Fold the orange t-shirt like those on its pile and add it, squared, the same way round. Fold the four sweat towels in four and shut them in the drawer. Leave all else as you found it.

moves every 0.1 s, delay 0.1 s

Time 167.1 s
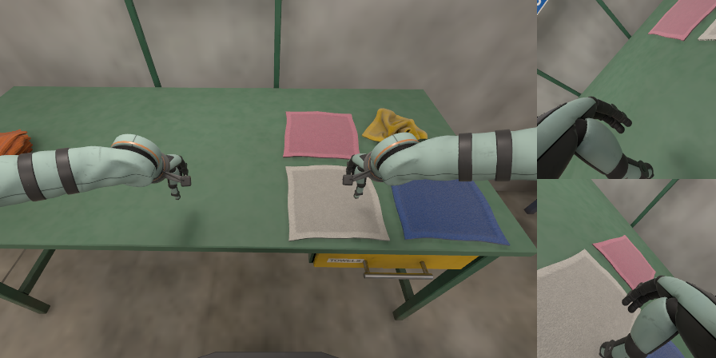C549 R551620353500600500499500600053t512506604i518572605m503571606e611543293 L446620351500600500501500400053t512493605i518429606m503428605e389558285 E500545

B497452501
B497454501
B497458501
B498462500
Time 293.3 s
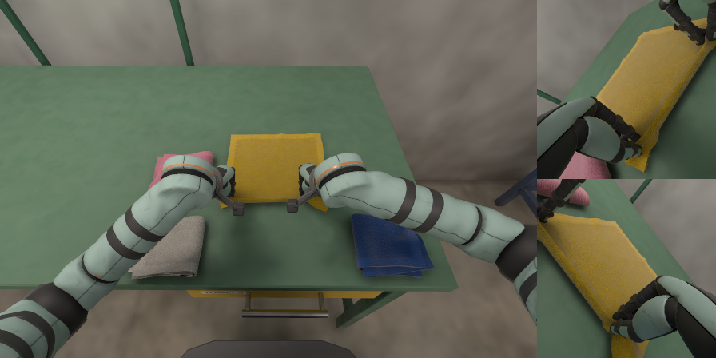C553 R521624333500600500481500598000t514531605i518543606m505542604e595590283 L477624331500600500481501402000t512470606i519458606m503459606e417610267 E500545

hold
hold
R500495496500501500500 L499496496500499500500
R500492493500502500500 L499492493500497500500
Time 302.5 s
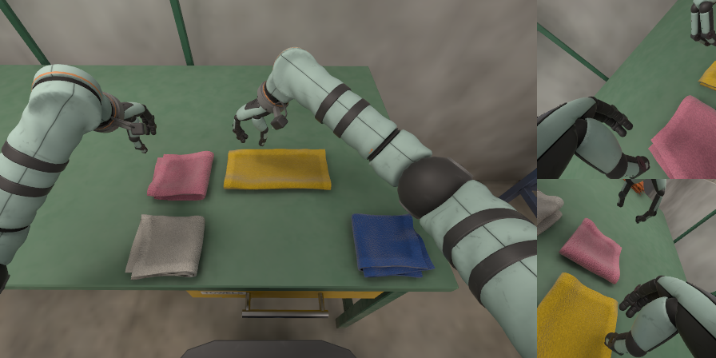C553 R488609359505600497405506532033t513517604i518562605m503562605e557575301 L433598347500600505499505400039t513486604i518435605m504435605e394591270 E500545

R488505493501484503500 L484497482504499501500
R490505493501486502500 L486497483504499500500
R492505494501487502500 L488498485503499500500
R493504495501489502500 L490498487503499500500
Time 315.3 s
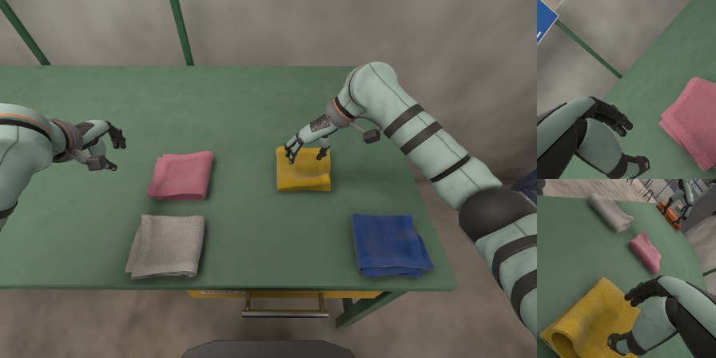C553 R524614351512599500401512499052t510518604i518583605m504583605e582582295 L423597337500599514501514401039t512486604i518435605m504435605e386594255 E500545

R500502496500500489500
R503503497500500492500
R503502498500500495500
R502500499
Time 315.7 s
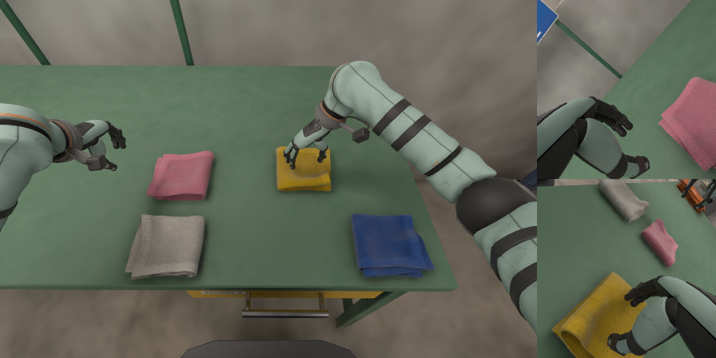C553 R524616350525597500403525499052t510518604i518583605m504583605e581579297 L423597337500599514501514401039t513486604i518435605m504435605e386593255 E500545

R501499499500500499500
hold
hold
R497493500t503492500i500495500m500494500
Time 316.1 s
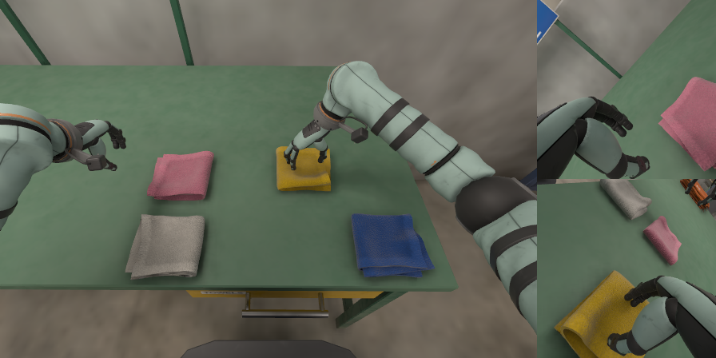C553 R525616350526596500404526499052t510518604i518583605m504583605e580579297 L423597337500599514501514401039t513486604i518435605m504435605e386593255 E500545

R492488502i500489500m500488500
R486490503i500489500m500488500
R481494504t501497500i500498500m500497500
R479497504t501506500i500499500m500501500
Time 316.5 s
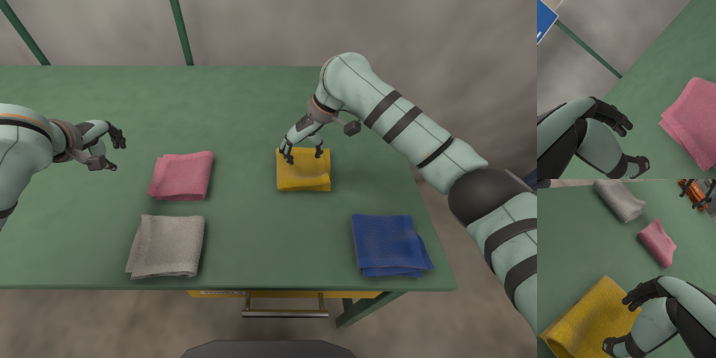C553 R518613352526596500404526499049t512511604i518573606m504572605e575576299 L423597337500599514501514401039t513486604i518435605m504435605e386593255 E500545

R478500504t500499500i500498500m500498500
R481501502m500495500
R485501501i500496500
R492501500t500502500i500499500m499500500
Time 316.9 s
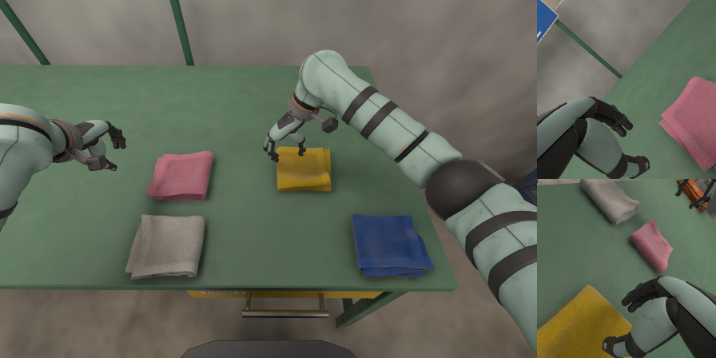C553 R510614353526596500404526499047t512511604i518571606m504569605e567575301 L423597337500599514501514401039t513486604i518435605m504435605e386593255 E500545

Rt501510499i500495500m500499500
Rt500499500i500498500
Ri500499500
hold
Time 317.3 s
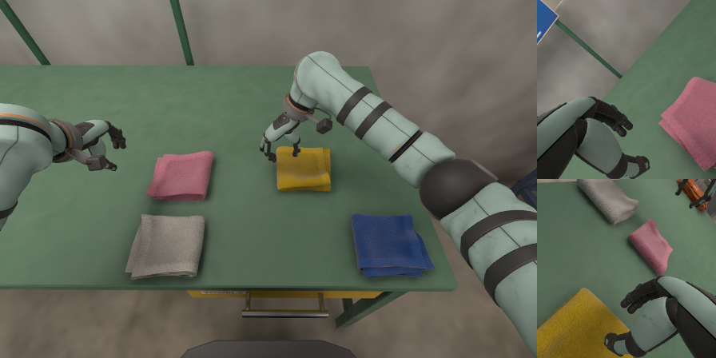C553 R509614353526596500404526499043t513513604i518568606m504569605e567575301 L423597337500599514501514401039t513486604i518435605m504435605e386593255 E500545

hold
R501502499
R501506499
R501510499
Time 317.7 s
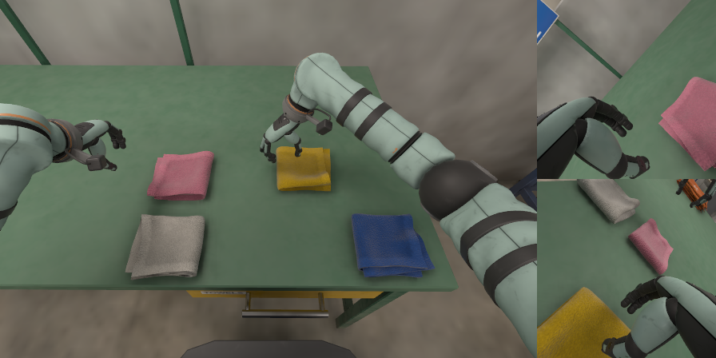C553 R509616353526597500403526499046t512510604i518568606m504569605e567576301 L423597337500599514501514401039t513486604i518435605m504435605e386593255 E500545

R501512499
R501513499
R501512499
R501510499
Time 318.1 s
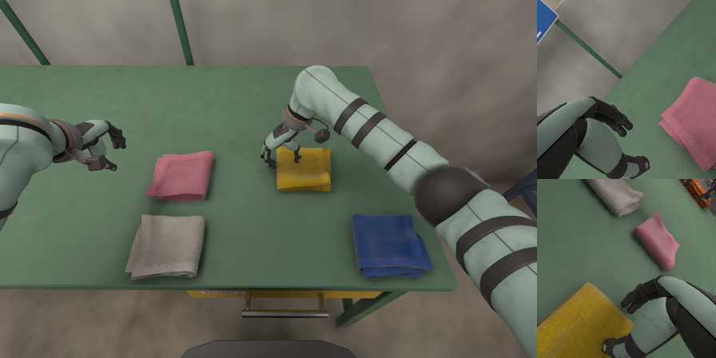C553 R509622353526596500404526499046t512510604i518568606m504569605e566579300 L423597337500599514501514401039t513486604i518435605m504435605e386593255 E500545

R501508499
hold
R501500498
hold
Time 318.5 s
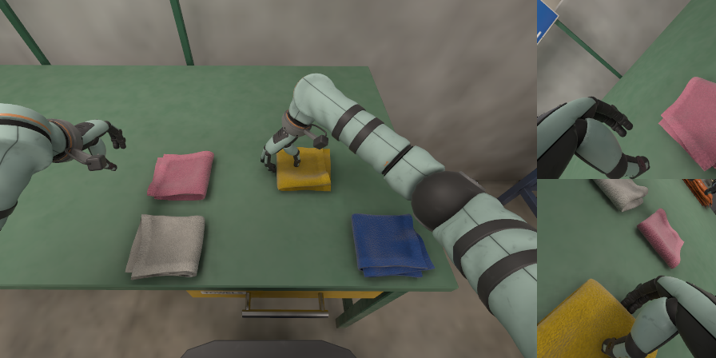C553 R509625353526596500404526499046t512510604i518568606m504569605e565580299 L423597337500599514501514401039t512486604i518435605m504435605e386593255 E500545

R501498499
Rt500503500i500497500m500497500
R502498499t500505500i500495500m500495500
R503498499
R503498499t500505500i500495500m500495500
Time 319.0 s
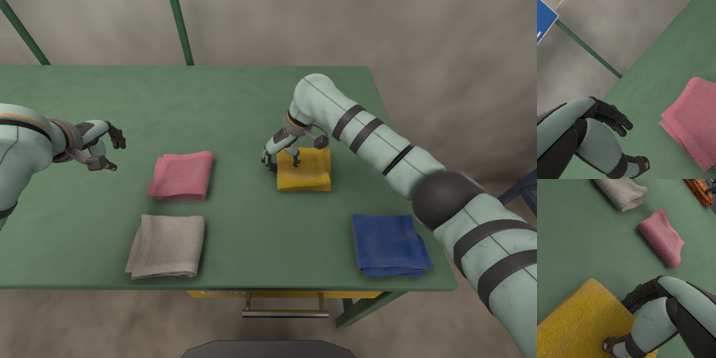C553 R510624353526596500404526499039t512513604i518565606m504565605e566580299 L423597337500599514501514401039t513486604i518435605m504435605e386593255 E500545

R503499499t500504500i500494500m500495500
R503499499t500504500i500494500m500495500
R503498499t500504500i500494500m500495500
R504498499t500504500i500494500m500495500
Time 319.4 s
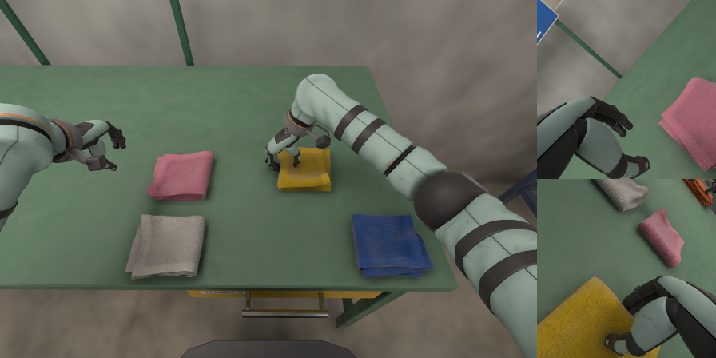C553 R510624354526597500404526499029t512517604i518558606m504559605e566580299 L423597337500599514501514401039t513486604i518435605m504435605e386594255 E500545

R504499499t500504500i500494500m500495500
R503499498t500505500i500493500m500495500
R503499498t500505500i500493500m500495500
R503499499t500505500i500493499m500495500
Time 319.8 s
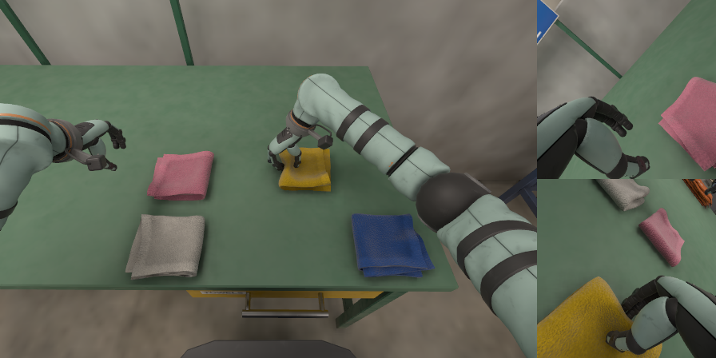C553 R512624353526596500404526499020t512520605i518552606m504554605e567580299 L423597337500599514501514401039t513486604i518435605m504435605e386594255 E500545

R503498499t500506500i500492499m500495500
R503498499t500506500i500492499m500495500
R503499499t500507500m500494500
R504499499i500492498m500494499
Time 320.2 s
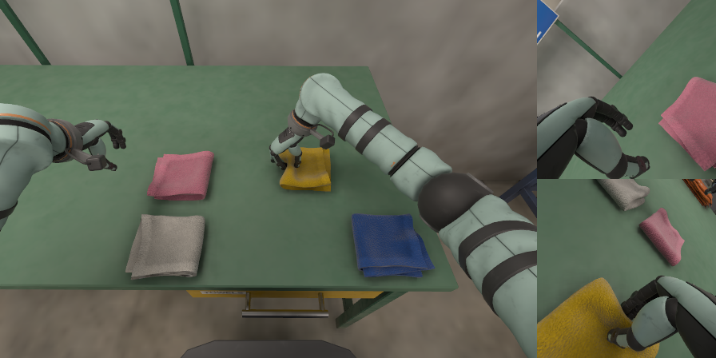C553 R512624354526596500404526499013t512522605i518547606m504549606e568580299 L423597337500599514501514401039t513486604i518435605m504435605e386594255 E500545

R504499499t501503499i500492498m500493499
Ri499497499m500493499
Rm500493499
Rm500493499
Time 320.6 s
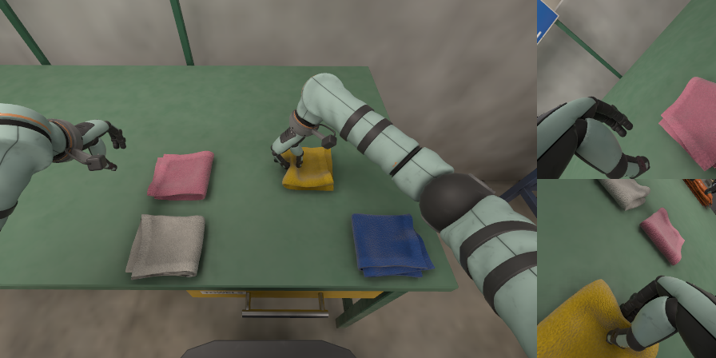C553 R513624354526596500404526499012t512520605i518545606m504544607e568580299 L423597337500599514501514401039t513486604i518435605m504435605e386594255 E500545

Rt501511498i499494498m500497498
Rt502522494i499487495m500494496
Rt504533488i498480491m500490494
Rt504535485i498479489m501489493
Rm502488493
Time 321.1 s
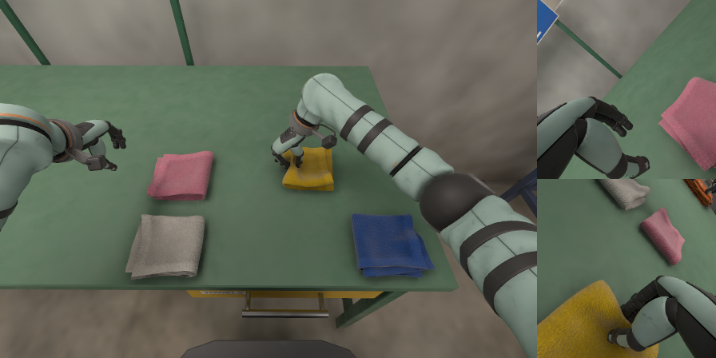C553 R513624354526596500404526499008t511523605i518543606m501543606e568580299 L423597337500599514501514401039t512486604i518435605m504435605e386594255 E500545

Rt505534485i497479489
R501496499
R502491499500500499500t505534485m503488494
R504486499500500498500
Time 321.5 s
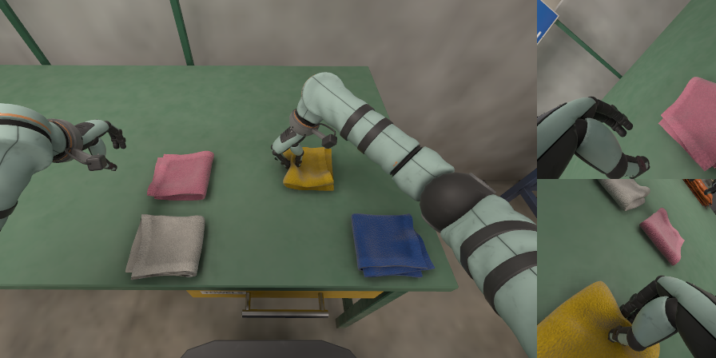C553 R513623354527596500404527499007t511523605i518542606m502543606e568579299 L423597337500599514501514401039t513486604i518435605m504435605e386593255 E500545

R505482498500500498500m503487493
R506481498500500497500t504535485
R507481499500500496500
R507482499500500497500i497479489
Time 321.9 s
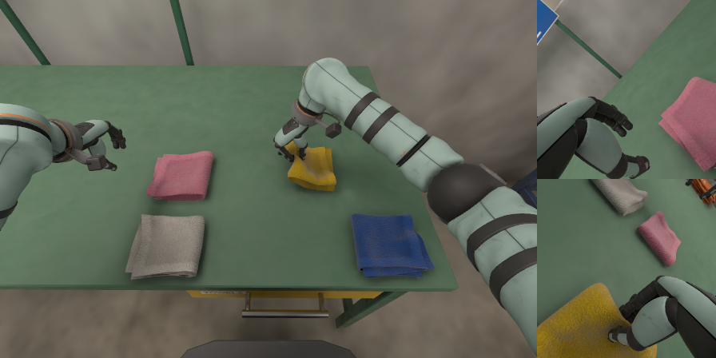C553 R516615354532595500405532499007t511523605i518542605m503543606e570575301 L423597337500599514501514401039t513486604i518435605m504435605e386593255 E500545

R506484499500500498500m502487493
R505489499500500498500
hold
Rm502487493
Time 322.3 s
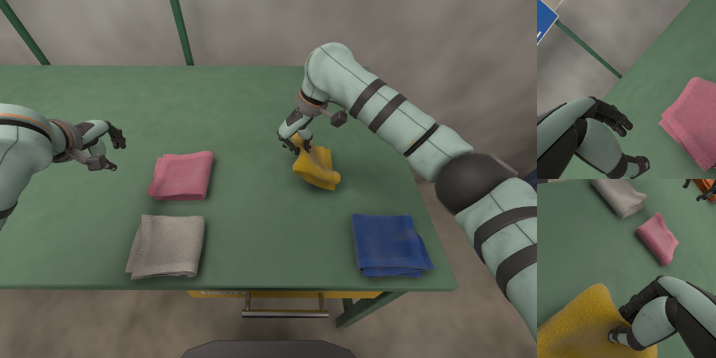C553 R518611353534594500406534499007t511523605i518541605m502543606e571573302 L423597337500599514501514401039t513486604i518435605m504435605e386594255 E500545

hold
R501498499
Rt505536484
hold
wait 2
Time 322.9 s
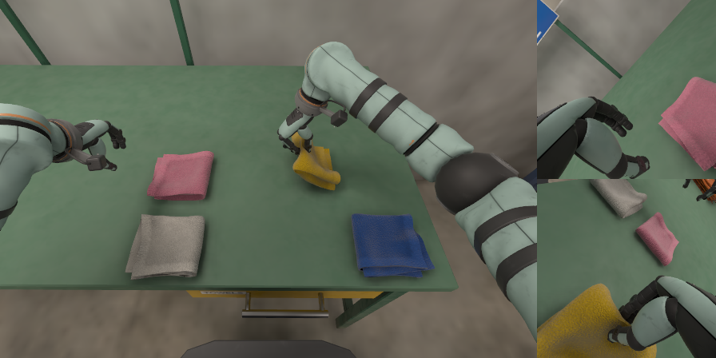C553 R518611354534594500406534499007t512523605i518541605m504543606e571572302 L423597337500599514501514401039t512486604i518435605m504435605e386593255 E500545

R502494499 L507499499502500500500t500505500i500496500m500495500
R503488499500500499500 L513499500504500500500
R503484499 L518498501505500500500i500496500m500496500
R503482499500500499500 L522499501506500500500e515512505
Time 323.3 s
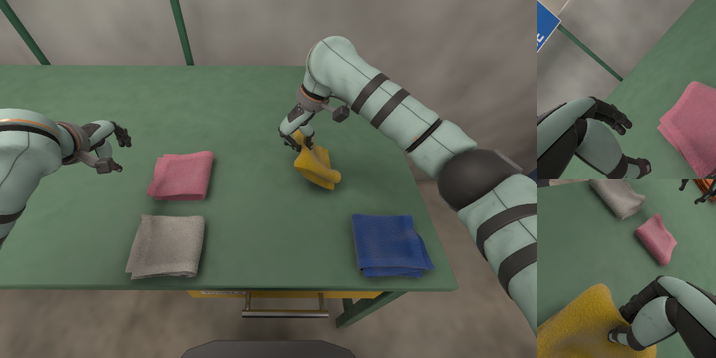C553 R518607354535594500406535499007t512523605i518541605m504543606e572570302 L428598338500598519501519402047t512490604i518431605m504430605e388596256 E500545

R505479499 L525500501507500500500e518515505
R506477498500500498500 L529500501508500500500
R507478498 L531501501509500500500
R509480499500500498500 L531501501510500500500
